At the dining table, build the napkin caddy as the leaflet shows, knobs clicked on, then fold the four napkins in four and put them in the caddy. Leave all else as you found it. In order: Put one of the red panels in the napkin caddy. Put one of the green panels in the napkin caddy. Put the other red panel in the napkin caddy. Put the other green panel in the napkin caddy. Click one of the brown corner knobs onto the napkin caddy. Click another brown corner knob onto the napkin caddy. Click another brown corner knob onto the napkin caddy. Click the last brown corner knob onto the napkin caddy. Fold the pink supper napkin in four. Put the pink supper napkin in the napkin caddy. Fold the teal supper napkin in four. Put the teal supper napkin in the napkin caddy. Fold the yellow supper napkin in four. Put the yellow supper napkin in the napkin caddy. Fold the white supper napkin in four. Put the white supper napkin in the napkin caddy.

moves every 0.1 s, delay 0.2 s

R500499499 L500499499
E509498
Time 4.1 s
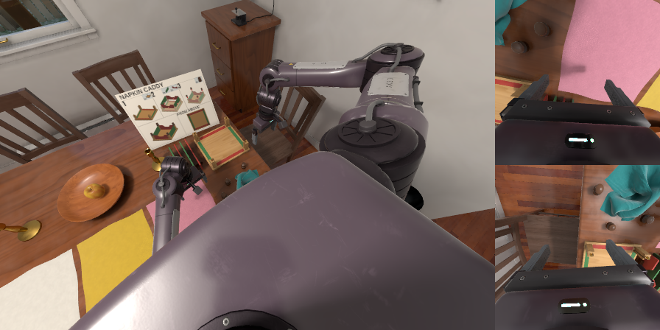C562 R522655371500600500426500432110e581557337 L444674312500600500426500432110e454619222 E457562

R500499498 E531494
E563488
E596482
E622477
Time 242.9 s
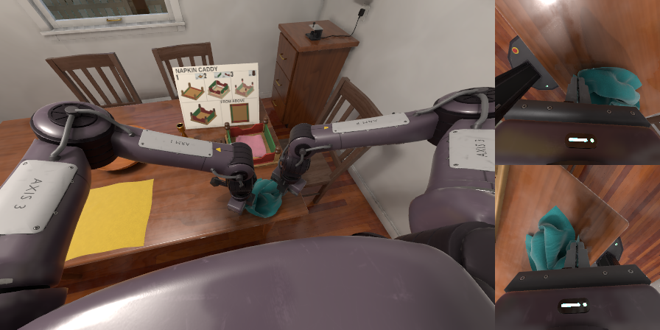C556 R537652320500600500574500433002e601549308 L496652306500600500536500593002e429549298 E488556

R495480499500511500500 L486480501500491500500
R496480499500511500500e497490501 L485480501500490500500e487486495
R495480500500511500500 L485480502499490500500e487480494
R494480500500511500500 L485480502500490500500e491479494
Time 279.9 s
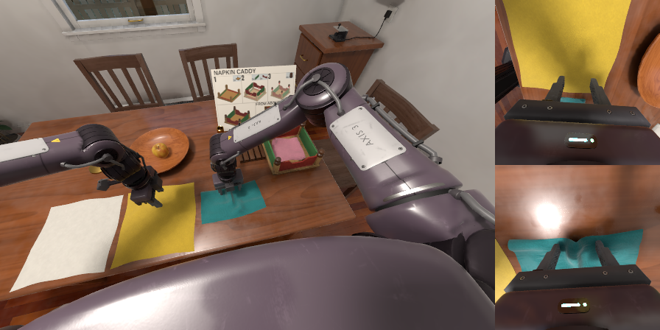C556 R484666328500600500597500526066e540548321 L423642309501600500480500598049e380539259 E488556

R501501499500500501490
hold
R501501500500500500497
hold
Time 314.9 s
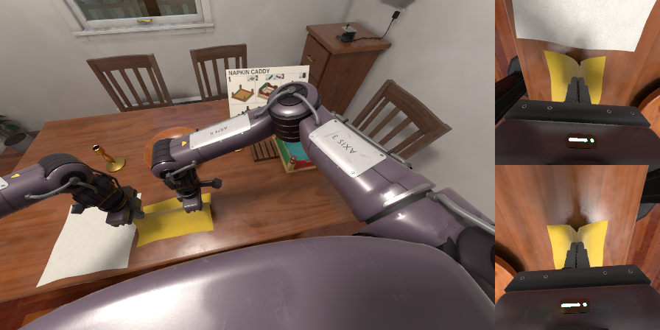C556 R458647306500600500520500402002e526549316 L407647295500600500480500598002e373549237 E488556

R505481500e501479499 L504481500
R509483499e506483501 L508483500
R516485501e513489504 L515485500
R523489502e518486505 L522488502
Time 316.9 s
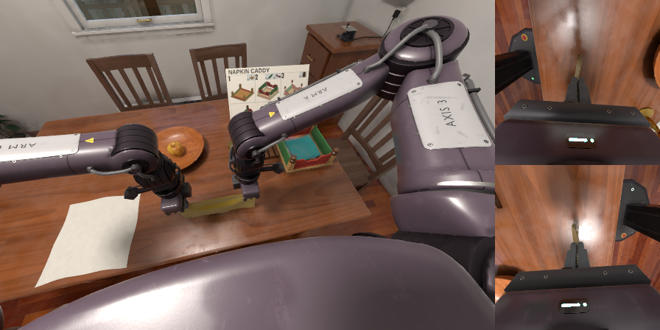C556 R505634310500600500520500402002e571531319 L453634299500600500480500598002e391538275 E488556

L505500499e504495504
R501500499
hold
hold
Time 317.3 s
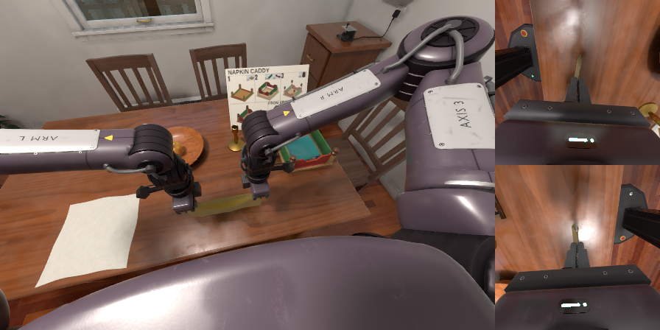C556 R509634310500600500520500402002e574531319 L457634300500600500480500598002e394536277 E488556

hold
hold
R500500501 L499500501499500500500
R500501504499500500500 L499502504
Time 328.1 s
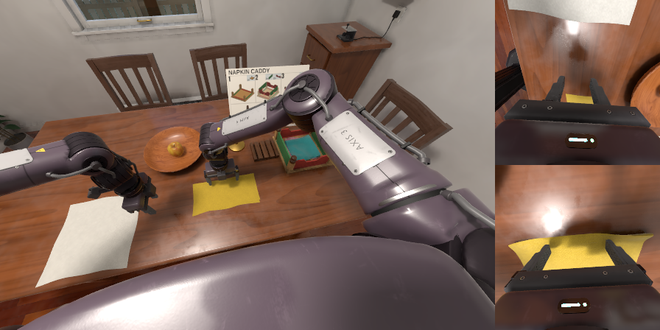C556 R476665339500600500598500520108e534551319 L419642303500600499480501598049e377540252 E488556

R502500499
hold
hold
hold
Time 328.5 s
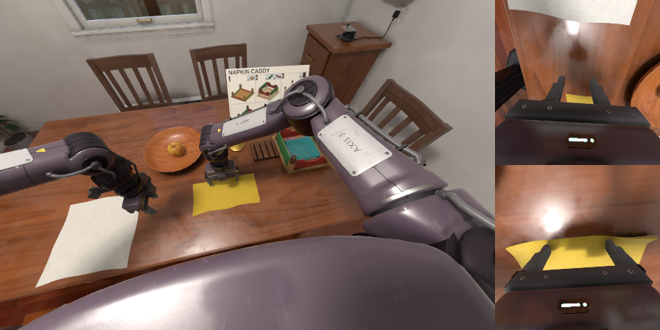C556 R476666339500600500598500520108e534552320 L419643303500600499480501598049e377540252 E488556

R501500500
R501501500
R501501499
hold
R501500499
R501501499
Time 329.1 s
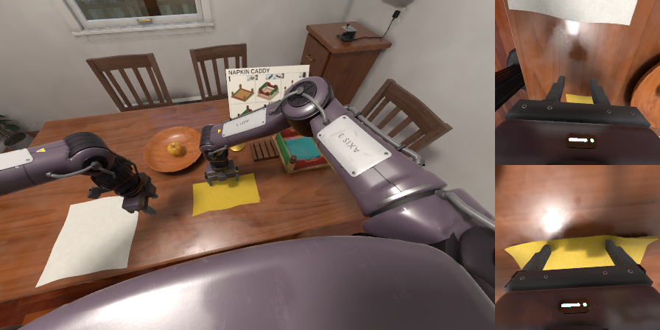C556 R476666339500600500598500520108e534553319 L419643303500600499480501598049e377540252 E488556

hold
R501500499
R501500499
R501501499500500501490
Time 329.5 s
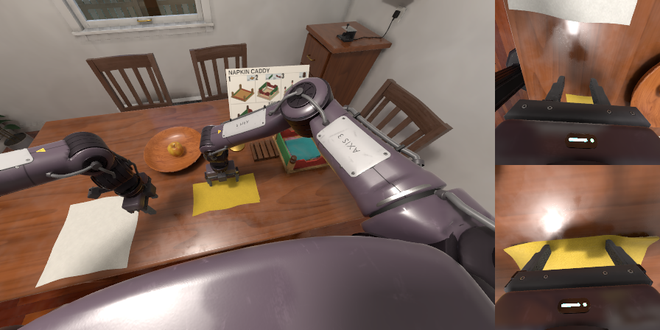C556 R476667339500600500598500520108e534553319 L419643303500600499480501598049e377540252 E488556

hold
R501501499500500500500
hold
hold
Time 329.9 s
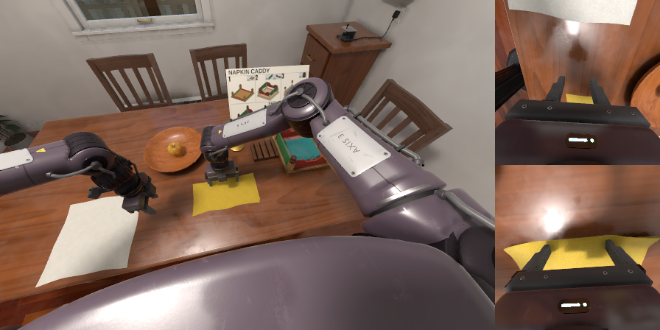C556 R476667339500600500598500520102e534553320 L419643303500600499480501598049e377540253 E488556

hold
R502501500500500500490
hold
hold
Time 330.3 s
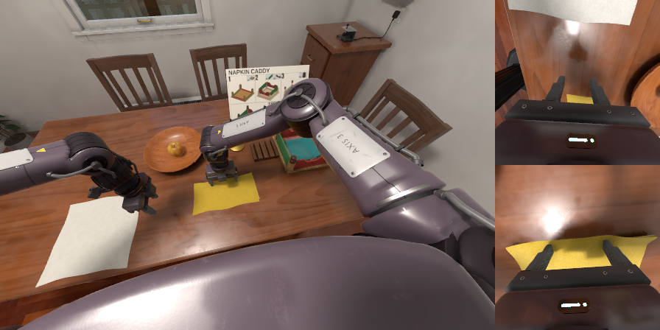C556 R476667339500600500598500520089e534553319 L419643303500600499480501598049e377540253 E488556

hold
R501502499
hold
hold
R501501499
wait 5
R502502499
hold
hold
R501501499
hold
R501502499
hold
hold
hold
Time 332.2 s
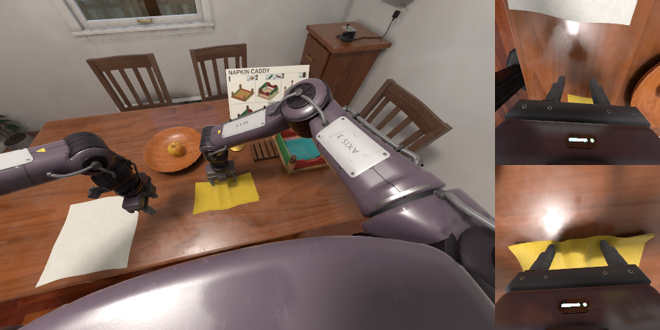C556 R476667339500600500598500520088e534553320 L419643303500600499480501598049e377540253 E488556

hold
R502501499
hold
hold
R501502499
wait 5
R501501499
hold
hold
hold
R502502499
hold
hold
R501501499
hold
R501502499
hold
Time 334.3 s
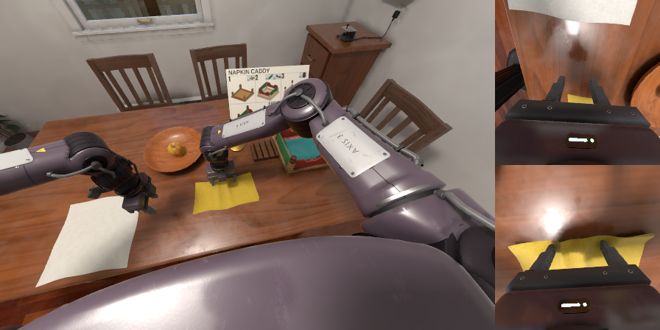C556 R476667339500600500598500520088e534553320 L419643303500600499480501598049e377540253 E488556

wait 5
R501501499
hold
R501502499500500501490
hold
hold
R501501499500500500500
R501501499500500500497
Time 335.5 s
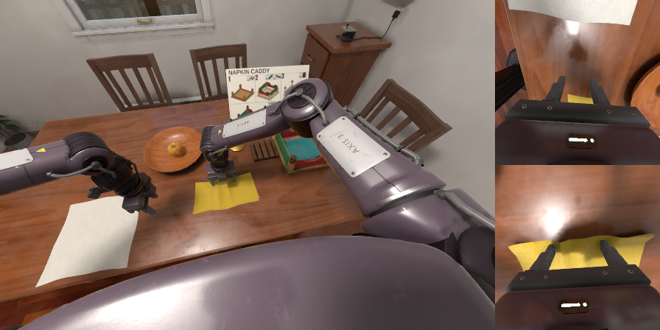C556 R476667339500600500598500520084e534554320 L419643303500600499480501598049e377540253 E488556

R501502499
R502502499500500501490
hold
hold
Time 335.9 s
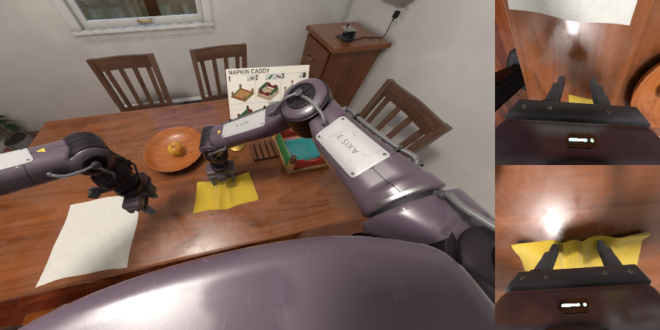C556 R476667339500600500598500520069e534553320 L419643303500600499480501598049e377540253 E488556

R501502499500500500500
R501501499500500500490
hold
R502502499500500500497
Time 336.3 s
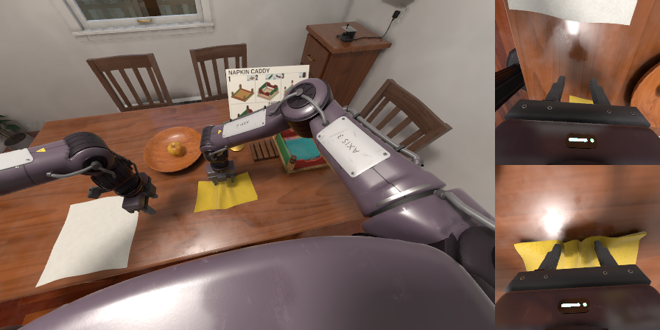C556 R476667339500600500598500520060e534554320 L419643303500600499480501598049e377540253 E488556

hold
R501501499500500500490
hold
hold
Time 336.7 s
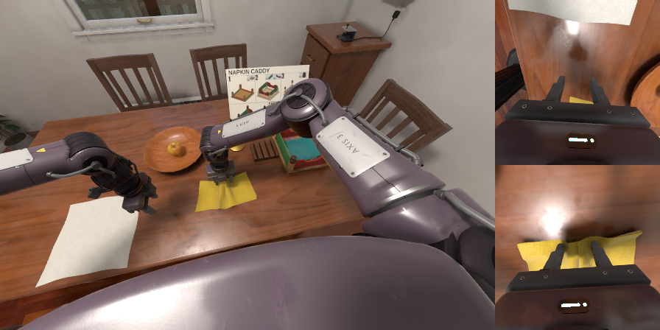C556 R476667339500600500598500520047e534554320 L419643303500600499480501598049e377540253 E488556

R502502499
R502502499500500501490
hold
R501501499500500500497
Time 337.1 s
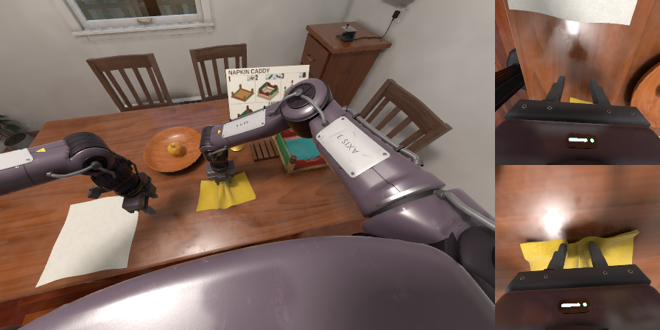C556 R476667339500600500598500520034e534554320 L419643303500600499480501598049e377540253 E488556

hold
R501501499500500500490
hold
hold
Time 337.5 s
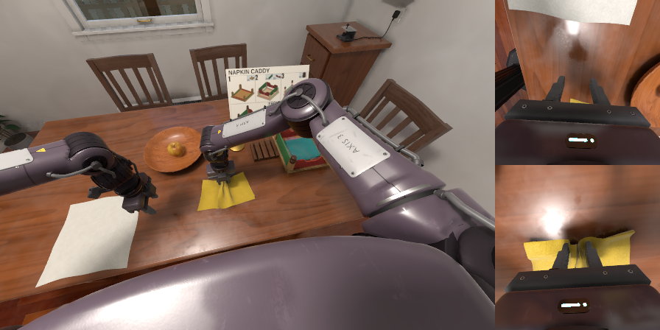C556 R476667339500600500598500520021e534554320 L419643303500600499480501598049e377540253 E488556

R501502500
R501502499500500500490
hold
hold
R502501499
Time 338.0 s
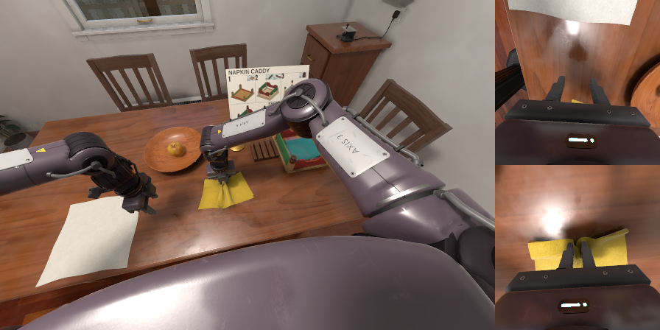C556 R476667339500600500598500520012e534554320 L419642303500600499480501598049e377540253 E488556

R502501499500500501494
R501502499500500501494
hold
R502501499
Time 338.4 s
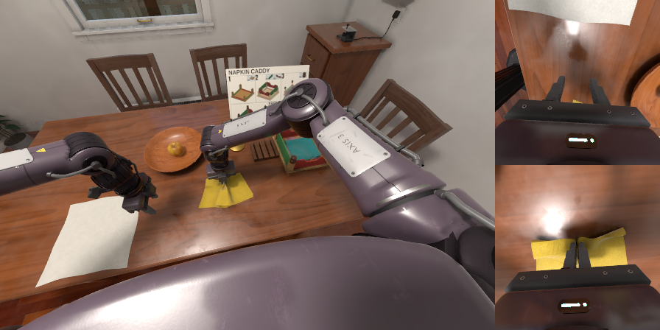C556 R476667339499600500598501520004e534554320 L419643303500600499480501598049e377540253 E488556

hold
hold
R502502499
hold
R502501499
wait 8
R502502499
hold
hold
R502501499
hold
hold
hold
hold
hold
hold
hold
R501502499
hold
R502501499
hold
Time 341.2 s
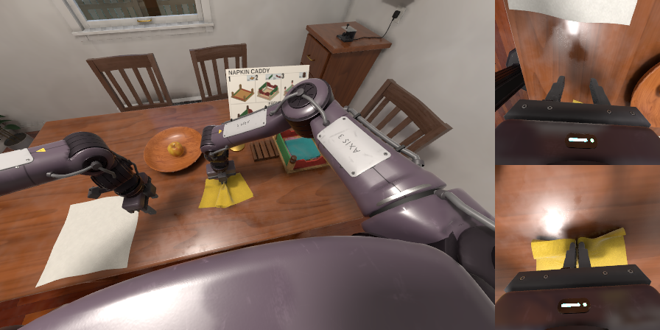C556 R476667339499600500598501520004e534554320 L419643303500600499480501598049e377540253 E488556

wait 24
R501502499500500500510
hold
R502501499
hold
R502501500
hold
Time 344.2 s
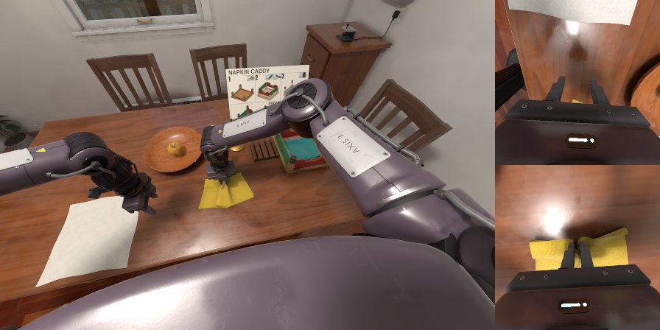C556 R476667339499600500598501520014e534554320 L419643303500600499480501598049e377540253 E488556

R502501500501500500511
hold
R502502499
hold
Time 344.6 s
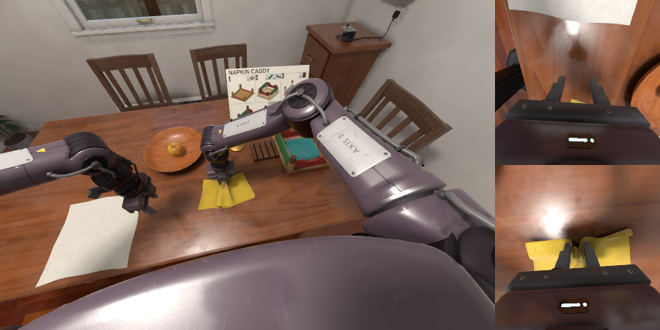C556 R476667339499600501598501520025e534554320 L419643303500600499480501598049e377540253 E488556

R502501499500500500511
hold
R501502499
hold
R502502499500500500511
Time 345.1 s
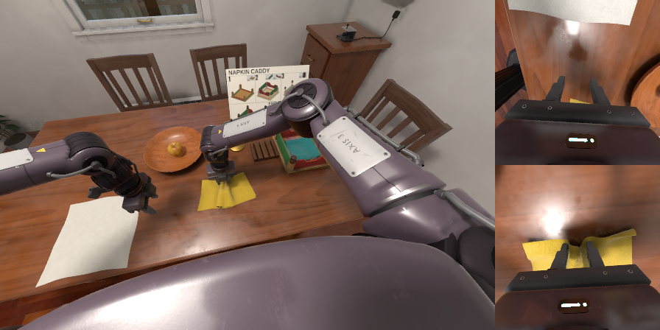C556 R476667339500600501598500520036e534554320 L419643303500600499480501598049e377540253 E488556

R502501499
hold
R502502499
R502502499500500500511
hold
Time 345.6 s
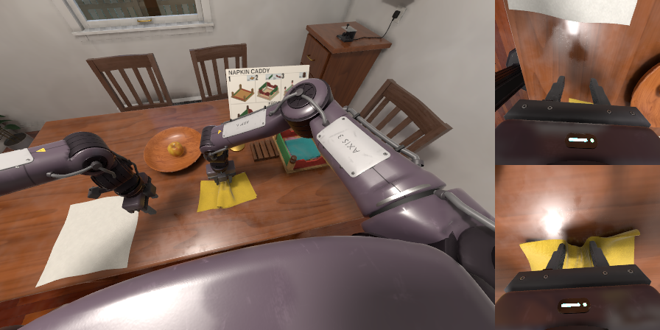C556 R476667339500600500598500520047e534554320 L419643303500600499480501598049e377540253 E488556

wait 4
R502502499500500500512
hold
hold
hold
R502501499
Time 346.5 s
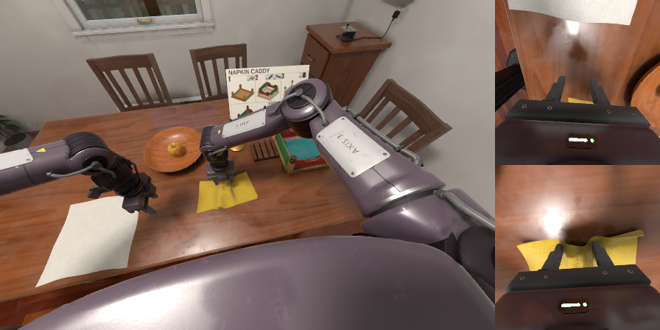C556 R476667339500600500598500520057e534554320 L419643303500600499480501598049e377540253 E488556

hold
R501502499500500500511
hold
hold
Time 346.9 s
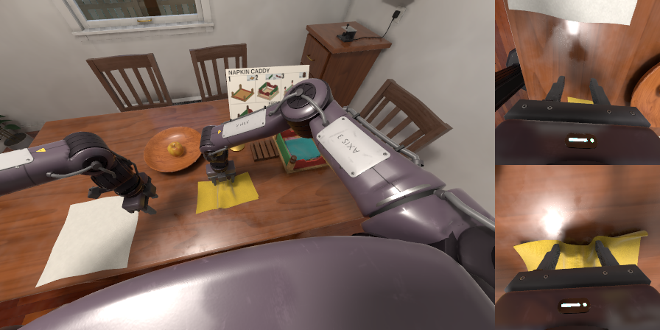C556 R476667339500600500598500520080e534554319 L419643303500600499480501598049e377540253 E488556

R502502499
R502502499500500500511
hold
hold
hold
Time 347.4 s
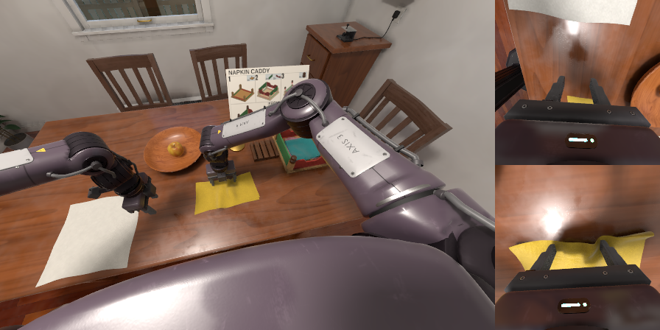C556 R476667339500600500598500520091e534554320 L419643303500600499480501598049e377540253 E488556

R502502499500500500511
hold
hold
hold
